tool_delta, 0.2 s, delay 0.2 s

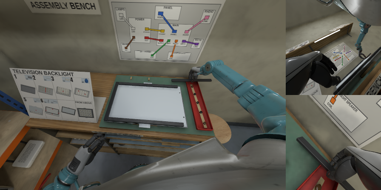R 360 558 583, 0 100 0, -6 0 100, 17, tips 15 31 124, 21 64 125, 4 63 126. L -179 501 134, 43 50 75, -25 87 -44, 18, tips 15 -31 124, 21 -64 125, 4 -63 125. Base. Head -20 52. Camera 613, 0 79 62, 100 0 0

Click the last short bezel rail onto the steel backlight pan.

R500499473500500500483t503526490i499483494m500490496 L500500500500500500499t500500500i500500500m500500500 B500500500 E501500
